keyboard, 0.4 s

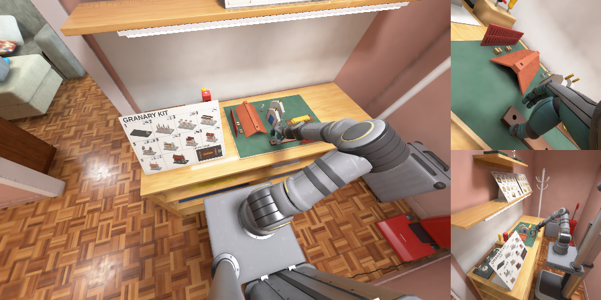R 271 666 490, 0 100 0, -24 0 97, 45, tips 12 11 105, 18 68 106, 3 68 106. Base. Head -15 58. Camera 716, 0 85 53, 100 0 0

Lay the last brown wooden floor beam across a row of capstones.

> d68 r11 w17 k5 l1
